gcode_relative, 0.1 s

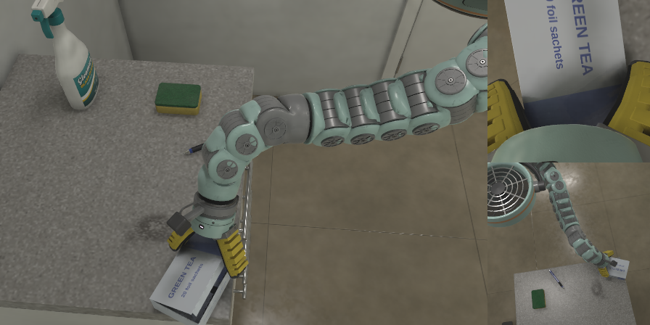R 519 -466 932, 53 -12 -84, -39 -91 -11, 81. Camera 825 -377 1680, -56 -5 -83, -8 100 0

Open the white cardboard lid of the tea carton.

G91 G1 X-0.1 Y-0.1 Z0.0 A0.0 B0.0 C0.0 S87.2
